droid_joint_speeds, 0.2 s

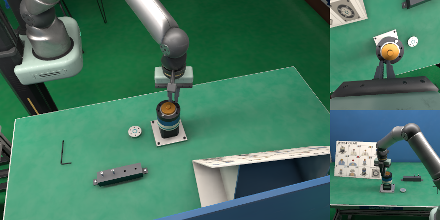R joints 34 38 -17 89 13 54 48, 438 -409 146, 0 0 -100, -97 23 0, 8. Torso joints 522. Camera 291 -962 827, 13 60 -79, 97 -23 -2

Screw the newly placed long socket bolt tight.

[-0.29, 0.09, -0.42, -0.04, 0.32, 0.08, 1.50, 1.00, 0.000]
